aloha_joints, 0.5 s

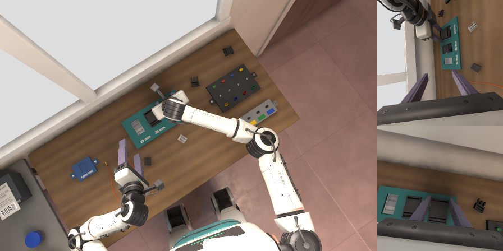R joints 77 8 -74 65 -125 80 40, 646 -20 811, 40 6 -92, 23 -97 3, 57. L joints 46 33 -41 139 26 -110 160, 484 156 930, 76 -5 -65, -64 -23 -73, 78. Torso joints 260. Base. Camera 356 -19 1902, 14 -5 -99, -34 -94 0
[0.810, 0.582, -0.714, 2.431, 0.450, -1.914, 2.801, 0.61, 1.340, 0.144, -1.293, 1.135, -2.173, 1.396, 0.706, 0.45, 0.260, 0.000, 0.000, 0.000]

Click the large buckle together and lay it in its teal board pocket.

[0.810, 0.582, -0.714, 2.431, 0.450, -1.914, 2.801, 0.61, 1.331, 0.144, -1.274, 1.100, -2.135, 1.386, 0.673, 0.37, 0.260, 0.000, 0.000, 0.000]
